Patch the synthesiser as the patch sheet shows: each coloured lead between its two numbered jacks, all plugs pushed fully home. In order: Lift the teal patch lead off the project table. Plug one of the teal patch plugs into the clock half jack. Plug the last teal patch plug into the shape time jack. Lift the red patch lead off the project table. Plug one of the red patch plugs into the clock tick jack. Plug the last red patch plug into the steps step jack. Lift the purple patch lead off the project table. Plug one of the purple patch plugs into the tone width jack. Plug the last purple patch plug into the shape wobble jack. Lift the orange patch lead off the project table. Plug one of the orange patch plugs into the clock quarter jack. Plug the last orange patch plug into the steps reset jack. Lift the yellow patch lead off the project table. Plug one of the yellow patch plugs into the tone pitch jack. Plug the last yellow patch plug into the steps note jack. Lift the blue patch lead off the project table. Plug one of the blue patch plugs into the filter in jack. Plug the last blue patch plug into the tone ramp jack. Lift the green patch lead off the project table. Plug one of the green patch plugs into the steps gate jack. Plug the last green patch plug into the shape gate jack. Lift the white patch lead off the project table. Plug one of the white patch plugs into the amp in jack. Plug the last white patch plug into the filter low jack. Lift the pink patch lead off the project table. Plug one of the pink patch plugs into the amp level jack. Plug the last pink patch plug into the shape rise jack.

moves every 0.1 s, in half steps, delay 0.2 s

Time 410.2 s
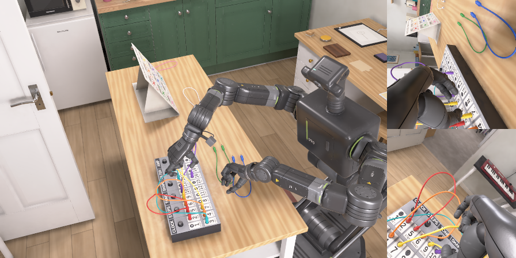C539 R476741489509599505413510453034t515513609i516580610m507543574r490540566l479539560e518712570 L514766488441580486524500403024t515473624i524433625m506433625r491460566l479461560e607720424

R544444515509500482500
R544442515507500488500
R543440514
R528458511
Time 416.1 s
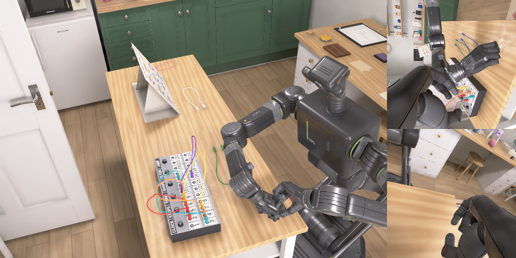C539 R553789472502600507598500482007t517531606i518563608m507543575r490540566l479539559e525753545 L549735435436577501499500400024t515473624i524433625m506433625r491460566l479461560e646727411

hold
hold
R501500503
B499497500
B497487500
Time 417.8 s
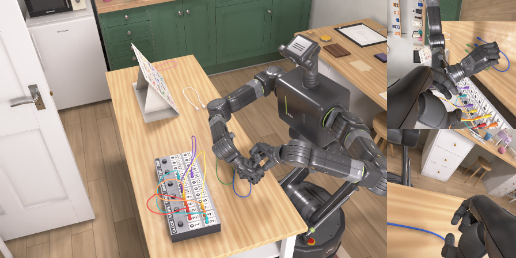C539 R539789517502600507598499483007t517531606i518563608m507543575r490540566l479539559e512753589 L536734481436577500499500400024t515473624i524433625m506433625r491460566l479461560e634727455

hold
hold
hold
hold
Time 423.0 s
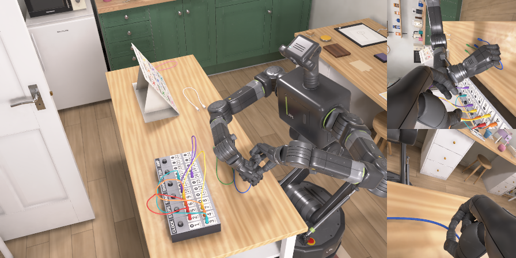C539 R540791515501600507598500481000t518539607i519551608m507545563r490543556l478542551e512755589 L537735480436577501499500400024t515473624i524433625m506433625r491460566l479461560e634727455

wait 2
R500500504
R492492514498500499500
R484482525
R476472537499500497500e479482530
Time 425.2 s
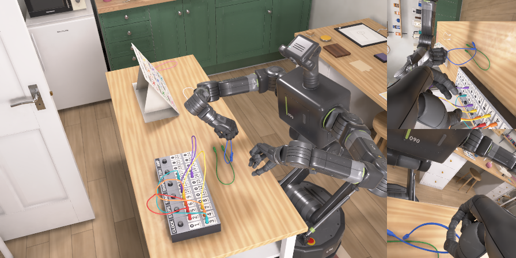C539 R518753544510600501598491481000t518539607i519551608m507545563r490543556l478542551e500741613 L537735480436577501499500400024t515473624i524433625m506433625r491460566l479461560e634727455

R492436514499500497500e505440503
R492436514497500496500e506442501
R492436514497500496500
R491436516497500496500
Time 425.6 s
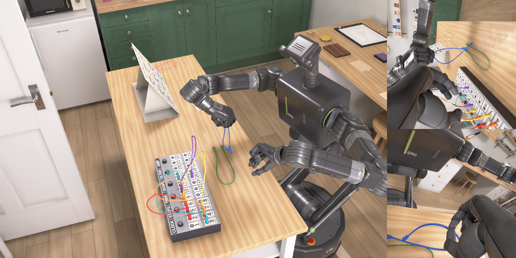C539 R516739547512599500597488481000t518539607i519551608m507545563r490543556l478542551e501732613 L537734480436577501499500400024t515473624i524433625m506433625r491460566l479461560e634727455

R492436514497500496500e512456495
R493436517497500496500e513442500
R494438515497500496500e519426503
R495448513e523428508 Le496496500
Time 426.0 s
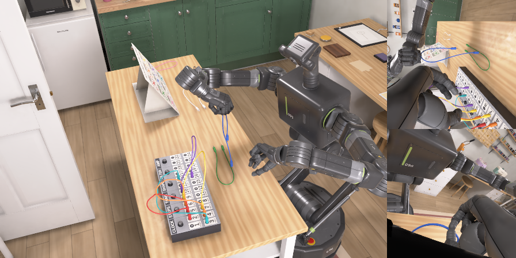C539 R514726549515599498597484481000t518539607i519551608m507545563r490543556l478542551e502723613 L537735480436577501499500400024t515473624i524433625m506433625r491460566l479461560e634727455

R497464510498500499500e520444504
R496484507e514470503
R498496504
hold
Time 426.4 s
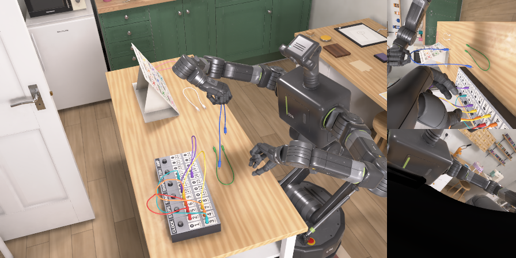C539 R513716551517598497597483481000t518539607i519551608m507545563r490543556l478542551e506710615 L537734480436577501499500400024t515473624i524433625m506433625r491460566l479461560e634727455

hold
hold
hold
R504502505
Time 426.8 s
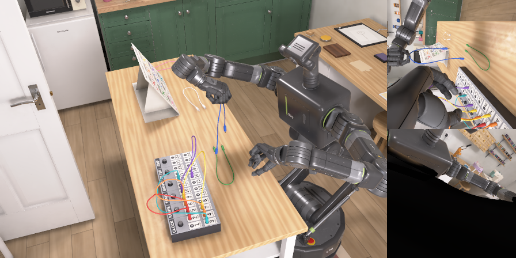C539 R513716551517598497597483481000t518539607i519551608m507545563r490543556l478542551e507709615 L537735480436577501499500400024t515473624i524433625m506433625r491460566l479461560e634727456

hold
hold
hold
hold
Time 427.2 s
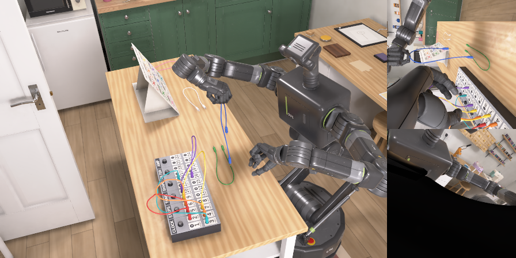C539 R513716551517598497597483481000t518539607i519551608m507545563r490543556l478542551e506709615 L537735480436577501499500400024t515473624i524433625m506433625r491460566l479461560e634727455

hold
hold
hold
hold
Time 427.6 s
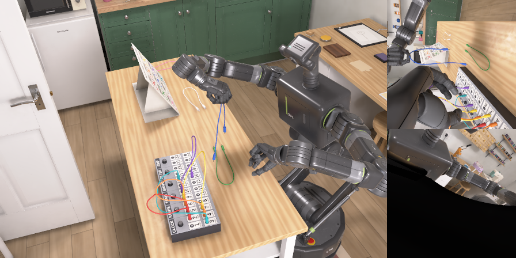C539 R513716551517598497597483481000t518539607i519551608m507545563r490543556l478542551e506709615 L537735480436577501499500400024t515473624i524433625m506433625r491460566l479461560e634727455

R503502504
hold
hold
hold
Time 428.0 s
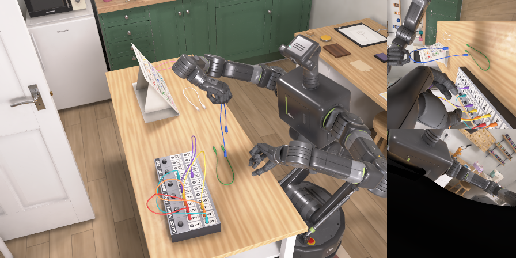C539 R513716551517599497597483481000t518539607i519551608m507545563r490543556l478542551e506709615 L537735480436577501499500400024t515473624i524433625m506433625r491460566l479461560e634727455

hold
hold
hold
hold
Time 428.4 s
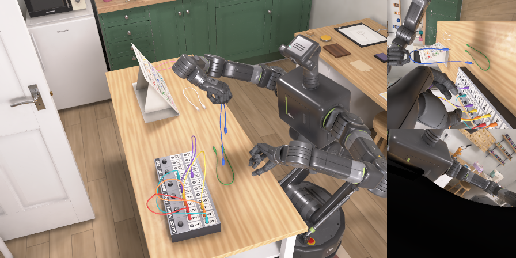C539 R513716551517598497597483481000t518539607i519551608m507545563r490543556l478542551e506709615 L537735480436577501499500400024t515473624i524433625m506433625r491460566l479461560e634727455

hold
hold
hold
hold
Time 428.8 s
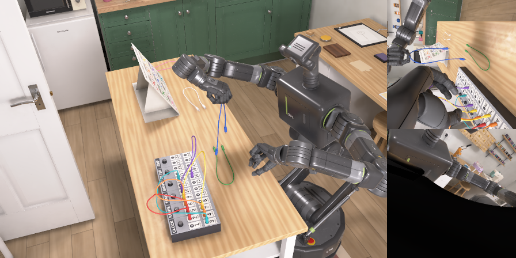C539 R513716551517598497597483481000t518539607i519551608m507545563r490543556l478542551e506709615 L537735480436577501499500400024t515473624i524433625m506433625r491460566l479461560e634727455

hold
hold
hold
hold
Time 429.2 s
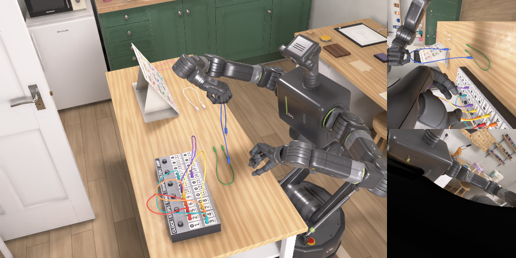C539 R513716551517598497597483481000t518539607i519551608m507545563r490543556l478542551e506709615 L537735480436577501499500400024t515473624i524433625m506433625r491460566l479461560e634727455

hold
hold
hold
hold
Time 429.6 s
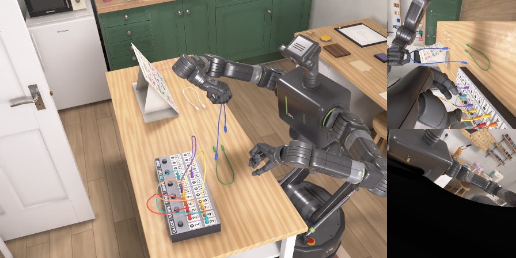C539 R513716551517598497597483481000t518539607i519551608m507545563r490543556l478542551e506709615 L537735480436577501499500400024t515473624i524433625m506433625r491460566l479461560e634727455

hold
hold
hold
hold
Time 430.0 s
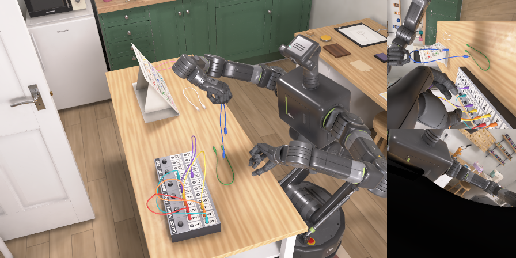C539 R513716551517598497597483481000t518539607i519551608m507545563r490543556l478542551e506709615 L537735480436577501499500400024t515473624i524433625m506433625r491460566l479461560e634727455

hold
hold
hold
hold
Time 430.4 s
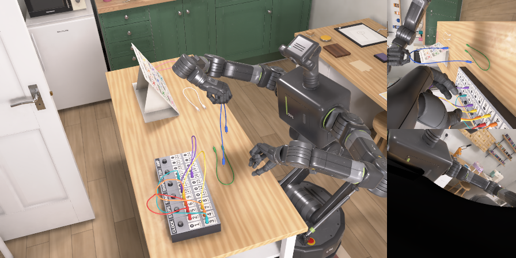C539 R513716551517598497597483481000t518539607i519551608m507545563r490543556l478542551e506709615 L537735480436577501499500400024t515473624i524433625m506433625r491460566l479461560e634727455

hold
hold
hold
hold
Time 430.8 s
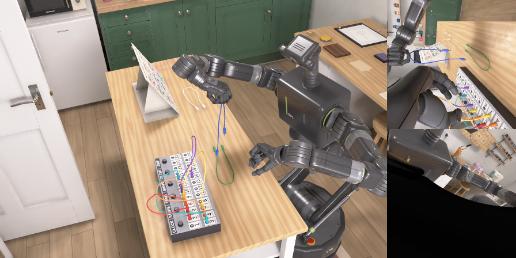C539 R513716551517598497597483481000t518539607i519551608m507545563r490543556l478542551e506709615 L537735480436577501499500400024t515473624i524433625m506433625r491460566l479461560e634727455

hold
hold
hold
hold
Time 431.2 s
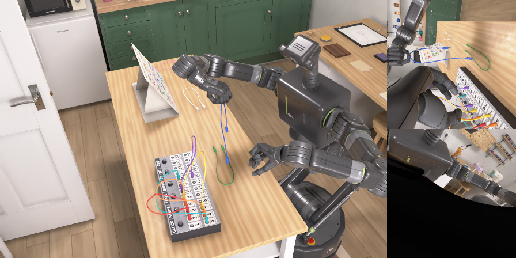C539 R513716551517598497597483481000t518539607i519551608m507545563r490543556l478542551e506709615 L537735480436577501499500400024t515473624i524433625m506433625r491460566l479461560e634727455

hold
hold
hold
hold
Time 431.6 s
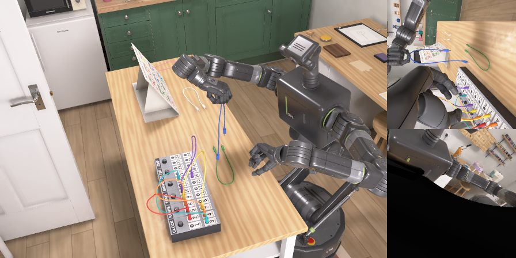C539 R513716551517598497597483481000t518539607i519551608m507545563r490543556l478542551e506709615 L537735480436577501499500400024t515473624i524433625m506433625r491460566l479461560e634727455

hold
hold
hold
hold
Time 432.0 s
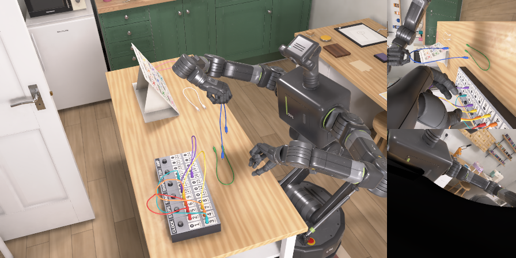C539 R513716551517598497597483481000t518539607i519551608m507545563r490543556l478542551e506709615 L537735480436577501499500400024t515473624i524433625m506433625r491460566l479461560e634727455

hold
hold
hold
hold
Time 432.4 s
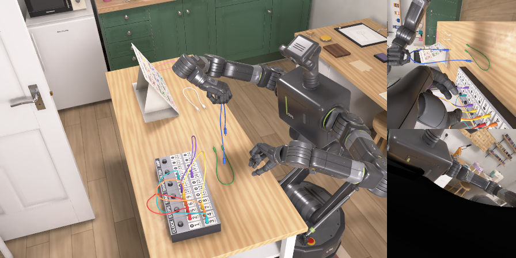C539 R513716551517598497597483481000t518539607i519551608m507545563r490543556l478542551e506709615 L537735480436577501499500400024t515473624i524433625m506433625r491460566l479461560e634727455

hold
hold
hold
hold
